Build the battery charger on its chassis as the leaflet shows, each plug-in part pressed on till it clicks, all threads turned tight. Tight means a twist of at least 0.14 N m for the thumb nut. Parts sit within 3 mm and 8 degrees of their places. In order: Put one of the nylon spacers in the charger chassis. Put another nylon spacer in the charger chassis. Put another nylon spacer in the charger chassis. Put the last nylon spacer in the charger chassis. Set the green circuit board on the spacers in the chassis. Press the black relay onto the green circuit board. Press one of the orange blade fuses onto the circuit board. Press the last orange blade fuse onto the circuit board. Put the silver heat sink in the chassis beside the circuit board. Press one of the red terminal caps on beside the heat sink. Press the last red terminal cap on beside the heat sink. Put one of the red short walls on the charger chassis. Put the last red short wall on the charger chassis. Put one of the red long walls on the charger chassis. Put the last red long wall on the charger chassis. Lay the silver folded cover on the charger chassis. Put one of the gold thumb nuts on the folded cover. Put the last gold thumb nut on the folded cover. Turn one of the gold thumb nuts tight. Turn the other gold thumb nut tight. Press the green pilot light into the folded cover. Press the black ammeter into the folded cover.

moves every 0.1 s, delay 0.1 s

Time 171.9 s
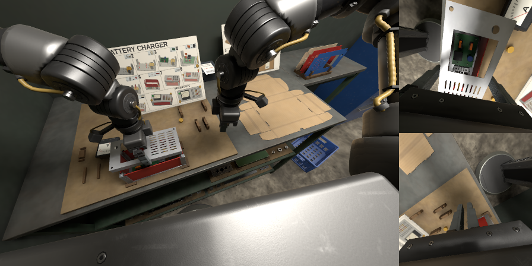C554 R521598321500600500500500400009e577505330 L456608305499600501467499595106e401514303 E489555

hold
hold
hold
hold
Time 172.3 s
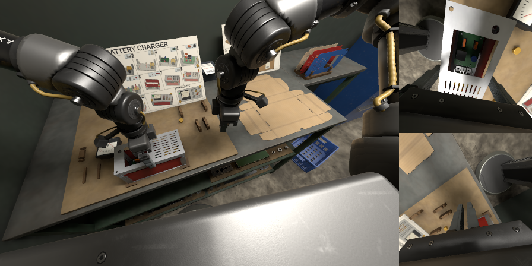C554 R521598321500600500500500400009e577505330 L457610305501600500466500594106e401515304 E489555

hold
hold
hold
hold
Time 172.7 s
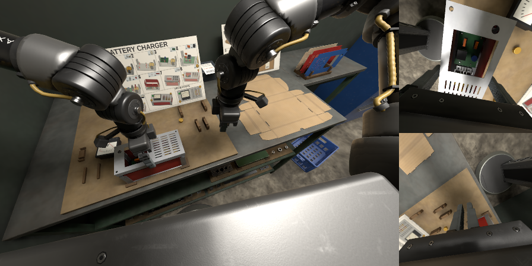C554 R521598321500600500500500400009e577505330 L457610305501600500466500594106e401515304 E489555

hold
hold
L501501500497500500500
L501503501494500500500
L501505501494499500500
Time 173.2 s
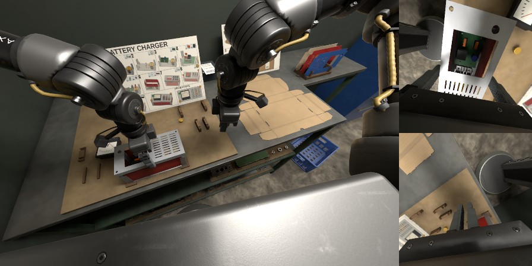C554 R521598321500600500500500400009e577505330 L457611305500600496466504594106e401516304 E489555

L500505500
L499503499
L498500499
L498500499500500499500
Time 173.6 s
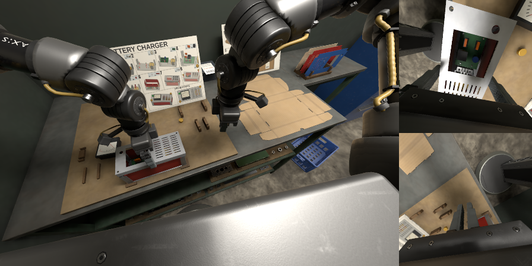C554 R521598321500600500500500400009e577505330 L457612305501600493466506594106e401518305 E489555

L499501499501500498500
L500501498
L502500496
L502500497501500500500
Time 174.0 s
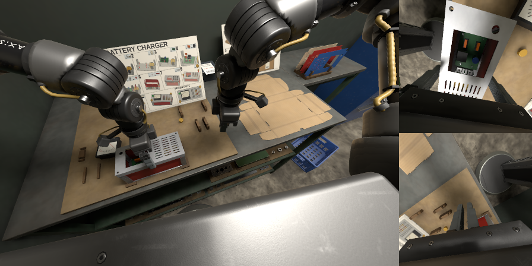C554 R521598321500600500500500400009e577505330 L457613304502600494466506594106e400518304 E489555

L502500498502500500500
L502500498502500501500
L501500498502500501500
L501500498503500501500
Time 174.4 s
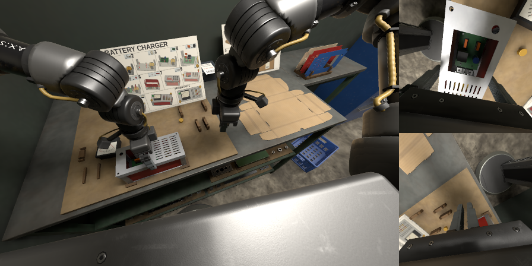C554 R521598321500600500500500400009e577505330 L457614304501600498466502594106e401518305 E489555

L501501498503500501500
L501503499
L501504499
L500506500
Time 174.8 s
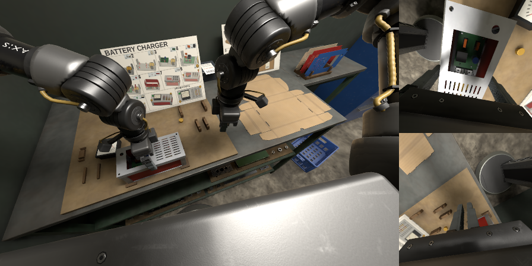C554 R521598321500600500500500400009e577505330 L457615304500600501466499594106e402518306 E489555

L500506500
L500505499
L501504499
hold
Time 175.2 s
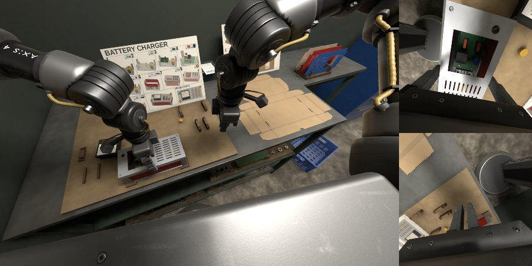C554 R521598321500600500500500400009e577505330 L457617304500600501466499594106e403521307 E489555

hold
L500501499500500500510
hold
hold
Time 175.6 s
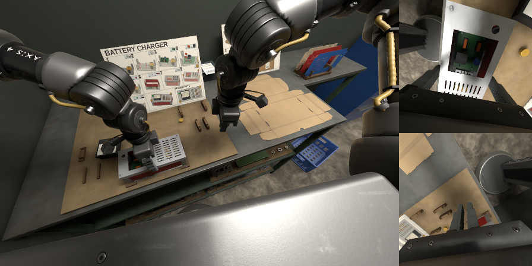C554 R521598321500600500500500400009e577505330 L457618304500600500466500594109e402521307 E489555

hold
R498501502500499500505 L500497500
R485507513500492500500 L496480500
R471514525500483500510 L488463500
